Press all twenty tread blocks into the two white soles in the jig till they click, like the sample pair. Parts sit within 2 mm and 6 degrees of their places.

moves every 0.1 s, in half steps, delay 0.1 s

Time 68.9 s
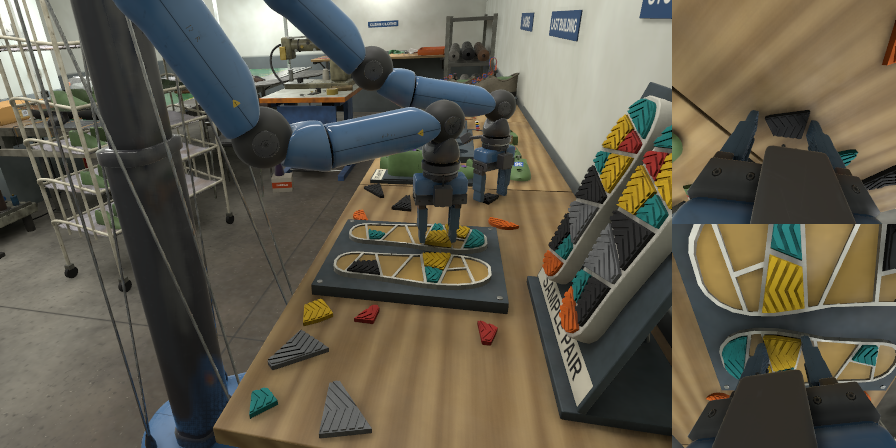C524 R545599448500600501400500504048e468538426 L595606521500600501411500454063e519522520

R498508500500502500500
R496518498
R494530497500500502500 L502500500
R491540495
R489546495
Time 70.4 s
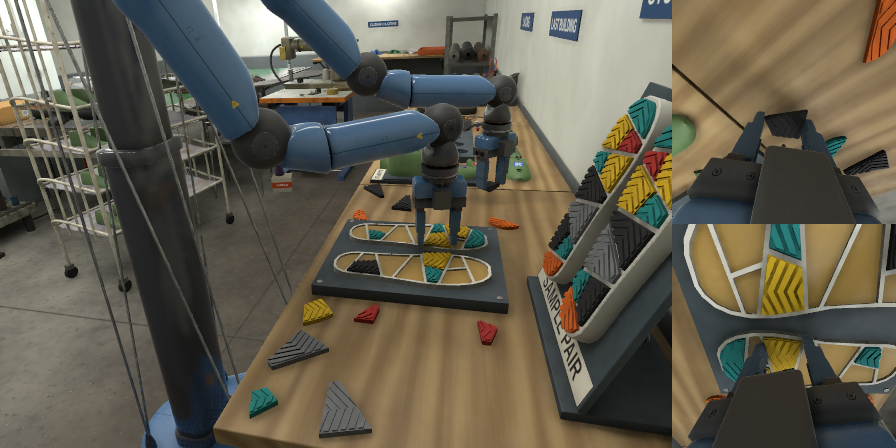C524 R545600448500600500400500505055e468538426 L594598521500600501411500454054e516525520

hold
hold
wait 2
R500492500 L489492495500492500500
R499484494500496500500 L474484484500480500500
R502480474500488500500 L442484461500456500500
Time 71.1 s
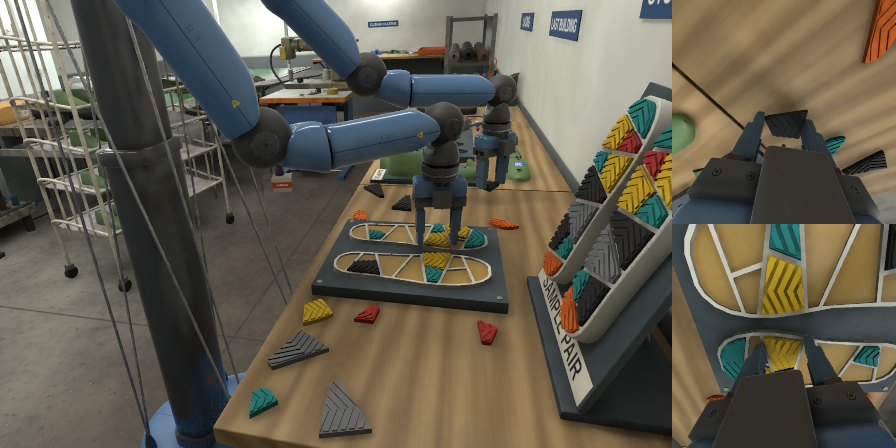C524 R545598448500600501400500505055e468538426 L593597520500600501414500449054e512528519

R503484449500478500500 L412486440500432500500
R505490423500468500500 L393492428500418500500
R507496405500460500500 L384496423498410500500
R508500399498456500500 L384500423498408500500
R509502401498456500500 L386502424498410502500
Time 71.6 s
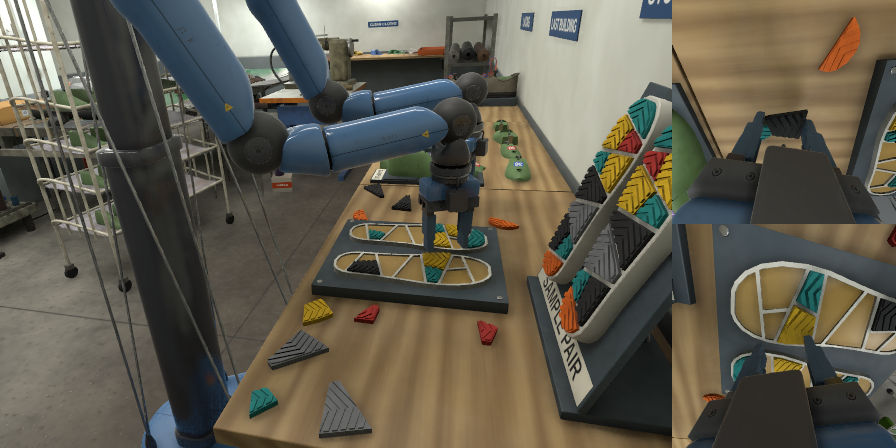C524 R547595429500600501403500476055e468539419 L567594503501600500467501405054e485542514

R511500403500456500500 L388502426498412502500
R511500405500456500500 L390502426498414502500
R509500405498458498500 L393502428498414502500
R509502407498458498500 L395502430498416500500
R508508413500460500500 L401504433498422500500
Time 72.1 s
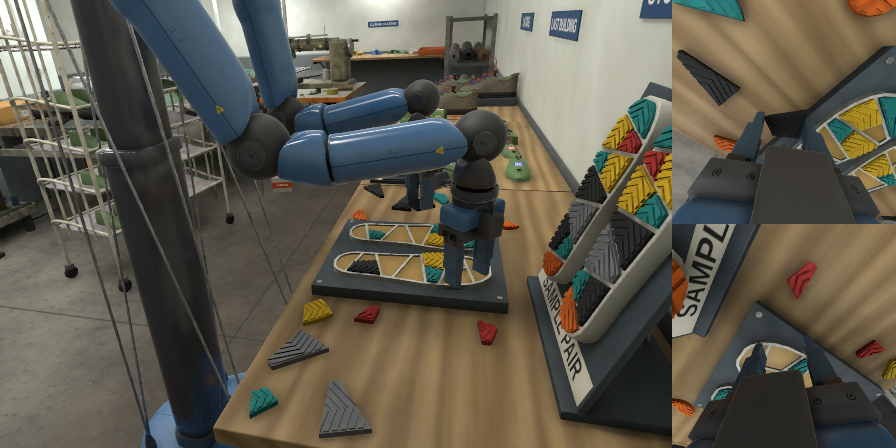C524 R549596402500600500421500439055e470537409 L537594483500600500548500412054e463547516

R507516425500466500500 L416506444498432502500
R506524441498474500500 L436508456498446502500
R504526461498484500500 L455508470500464502500
R502522480500490500500 L474508482500480502500
R501516492 L489506491498490500500
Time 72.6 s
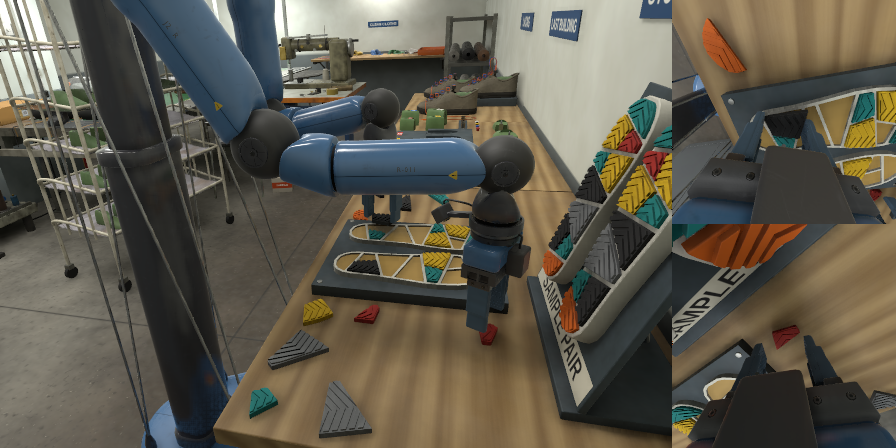C524 R551601385500600500439500421055e474535404 L518596470500600501585500447054e456547519

R500512496 L496504496
R500506500
hold
hold
hold
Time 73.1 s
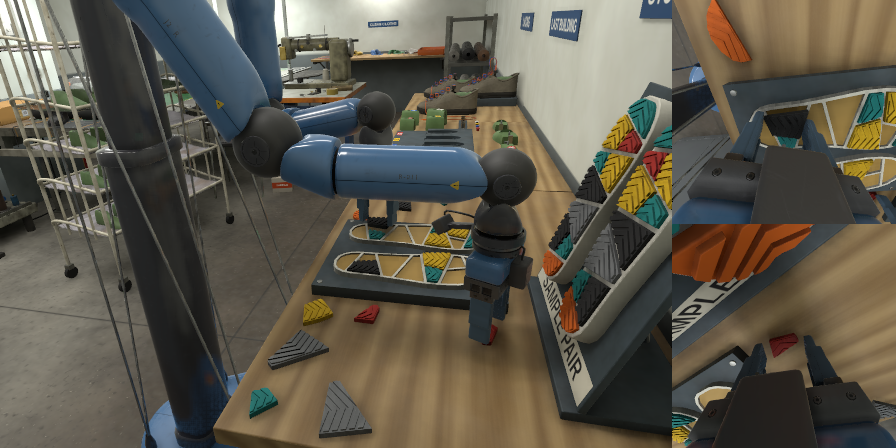C524 R551604385500600501440500420055e475534404 L518596470500600500586500449056e456547519

hold
R500506500 L500502502
R500510500 L500506502
R500508502 L500508502
R500506502500498498479 L500508500
R500504500 L500506500
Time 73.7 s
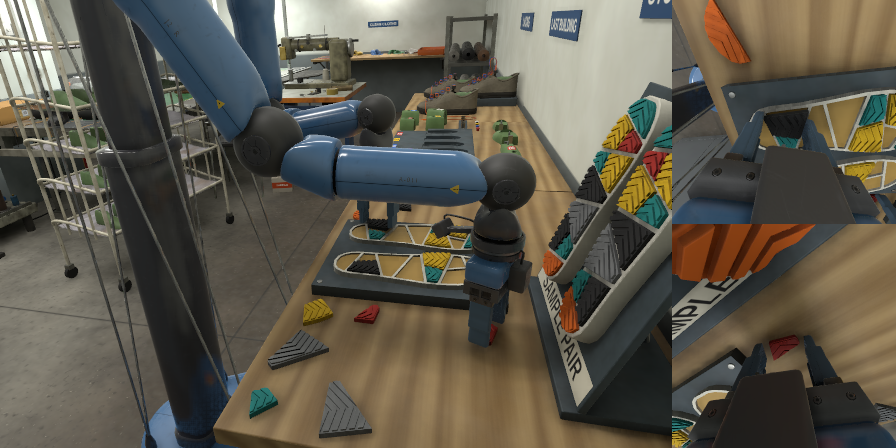C524 R551606385500600500440500420055e475534404 L518598470500600500586500449057e456547520

R498502498500500500500 L500506500
L500506500
L500506500
L498514502
L498522504
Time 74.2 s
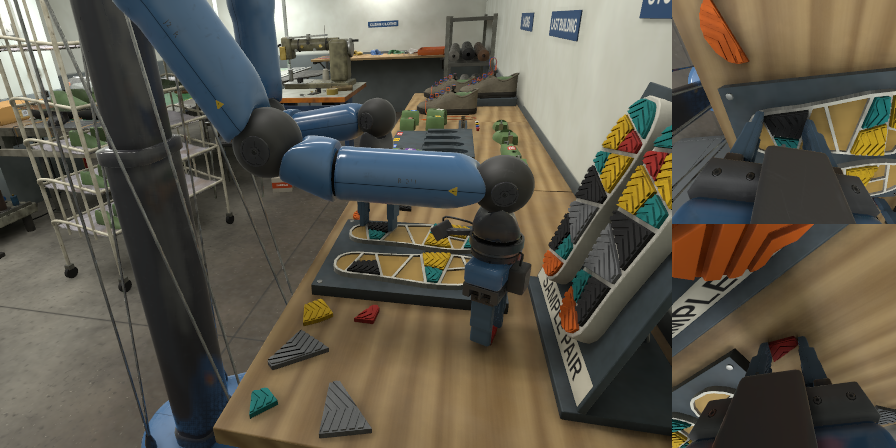C524 R551606385500600500440500420040e474534404 L518599470500600499586499449056e455547520

L497530506
R502500500500500500493 L497536508
R504498500500500500504 L497536508502502502500
R504494500
R504484500 L497526506
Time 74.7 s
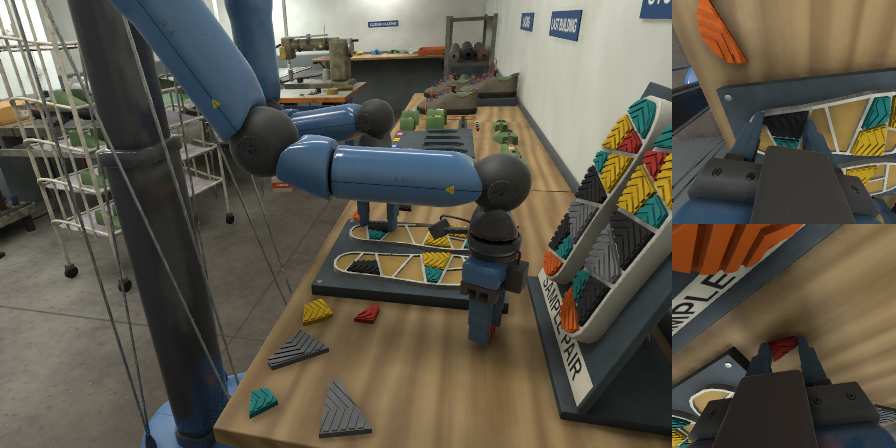C524 R550605385501600500440501420040e474534404 L518600470501600499586498449056e455547520

R504476500 L498516504
R504470502 L498508502
R504470502 L498500500502502502510
R502478500 L500498500502502502507
R500488500
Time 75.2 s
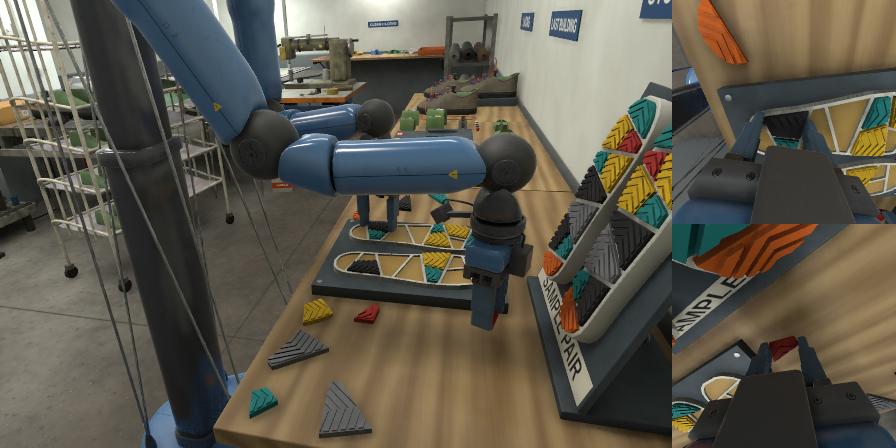C524 R551598385500600500440500420040e473535404 L518600470501600500586499449065e455547520

R500494500 L500498498500500502500
R500498500
L498498500
hold
hold
hold
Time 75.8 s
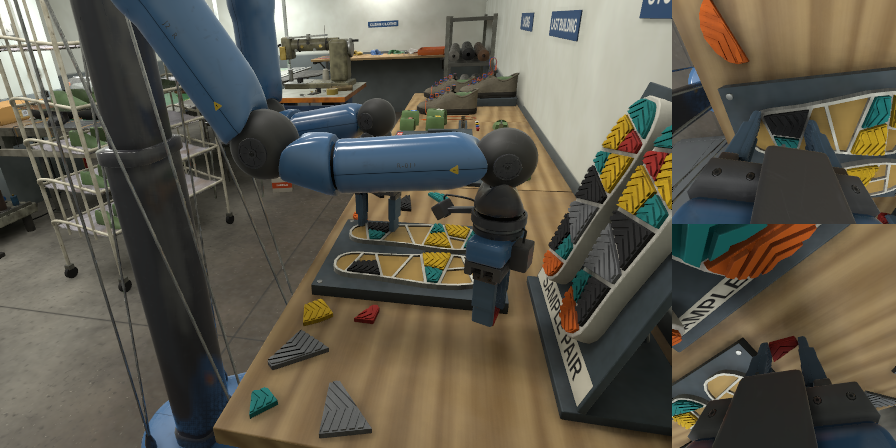C524 R551597385500600500440501420040e473535404 L518599470500600500586500449063e455547520

R499494508 L500492502
R500486524 L498484504500498500481
R503484556500498500500 L496482516500490500500
R504486586500496502500 L491484533500482500500
R504490608500494502500 L485490554500470500500
